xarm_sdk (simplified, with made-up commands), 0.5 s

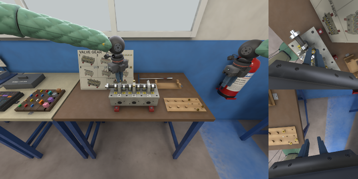R 653 -563 152, 0 0 -100, 14 -99 0, 28. L 691 88 162, 0 0 -100, 68 -73 0, 12. Base. Head 0 39. Camera 147 -4 531, 77 0 -64, 0 -100 0
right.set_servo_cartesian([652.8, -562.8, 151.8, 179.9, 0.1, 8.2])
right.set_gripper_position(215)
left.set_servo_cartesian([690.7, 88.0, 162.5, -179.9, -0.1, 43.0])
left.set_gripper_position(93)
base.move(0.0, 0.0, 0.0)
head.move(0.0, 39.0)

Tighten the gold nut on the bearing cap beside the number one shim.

right.set_servo_cartesian([652.5, -562.7, 151.9, 180.0, 0.1, 8.2])
left.set_servo_cartesian([690.9, 87.9, 162.1, -180.3, 0.1, -18.6])
left.set_gripper_position(0)
